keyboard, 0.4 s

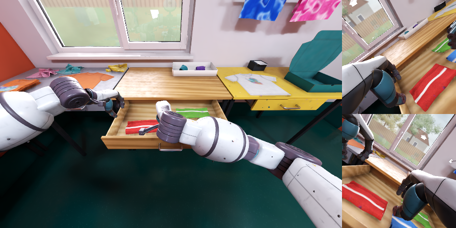R -46 423 440, -6 90 42, -11 -43 90, 36, tips 22 30 153, 30 86 154, 6 86 154. L -295 406 485, 3 98 17, -19 17 -97, 46, tips 21 -24 153, 30 -92 155, 6 -91 154. Base. Head 0 42. Camera 1220, 0 67 74, 100 0 0

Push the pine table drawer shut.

R> d21 s63 i14 e3 j2 L> a24 r26 s3 i3 e1
